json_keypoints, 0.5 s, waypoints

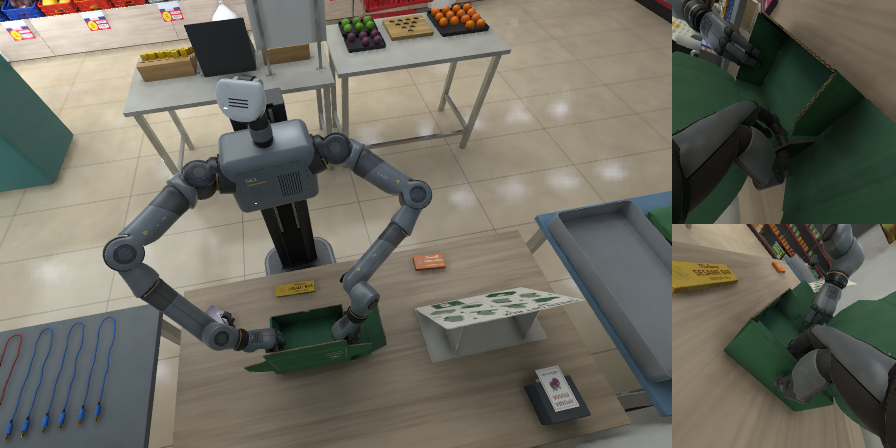R 523 -138 829, 18 13 -98, 4 99 14, 8, tips 17 37 121, 25 62 123, 6 61 124, -14 43 56. L 581 110 828, 42 15 -90, -3 99 15, 0, tips 17 -36 108, 24 -51 109, 6 -45 63, -14 -43 56. Base. Camera 846 37 1975, -54 12 -83, 26 96 -4
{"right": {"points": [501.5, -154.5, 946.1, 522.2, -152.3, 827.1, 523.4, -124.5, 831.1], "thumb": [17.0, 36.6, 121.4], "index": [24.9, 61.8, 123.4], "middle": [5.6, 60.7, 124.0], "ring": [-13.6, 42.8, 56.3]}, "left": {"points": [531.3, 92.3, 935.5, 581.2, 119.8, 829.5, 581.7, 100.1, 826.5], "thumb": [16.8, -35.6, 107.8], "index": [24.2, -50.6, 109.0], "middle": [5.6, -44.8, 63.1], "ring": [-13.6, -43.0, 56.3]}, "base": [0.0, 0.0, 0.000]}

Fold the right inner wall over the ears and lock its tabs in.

{"right": {"points": [503.8, -135.9, 942.3, 522.7, -149.2, 824.1, 524.1, -129.3, 823.8], "thumb": [21.0, 61.7, 110.3], "index": [23.8, 50.0, 118.9], "middle": [5.6, 45.2, 116.6], "ring": [-13.4, 42.8, 57.5]}, "left": {"points": [533.0, 93.2, 933.2, 582.8, 121.8, 827.4, 583.5, 102.1, 824.3], "thumb": [22.6, -56.9, 93.3], "index": [23.2, -33.6, 97.0], "middle": [5.6, -44.7, 63.1], "ring": [-13.4, -42.6, 56.6]}}
